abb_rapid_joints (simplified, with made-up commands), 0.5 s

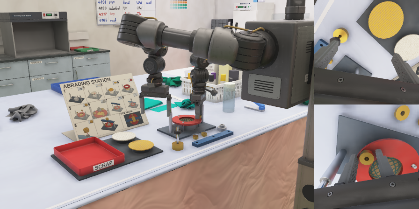R joints 85 9 -107 77 -72 -1 134, 555 -95 74, 0 0 -100, -41 91 0, 37. L joints 102 31 -114 103 -70 6 98, 519 234 172, 0 0 -100, 90 44 0, 110. Torso joints 788. Base. Camera -500 1137 596, 72 -64 -28, -67 -74 -2
T_ROB_R: MoveAbsJ [85.2,8.9,-106.8,76.9,-71.8,-0.8,134.4], v10, fine, tool0;
T_ROB_R: g_MoveTo 37.0;
T_ROB_L: MoveAbsJ [102.0,30.5,-114.0,103.3,-70.1,6.2,98.0], v10, fine, tool0;
T_ROB_L: g_MoveTo 110.0;
Set_torso [788.2];
Set_base [0.0,0.0,0.0];

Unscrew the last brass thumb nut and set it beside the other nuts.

T_ROB_R: MoveAbsJ [85.2,8.8,-106.8,76.9,-71.9,-0.9,134.5], v10, fine, tool0;
T_ROB_R: g_MoveTo 14.0;
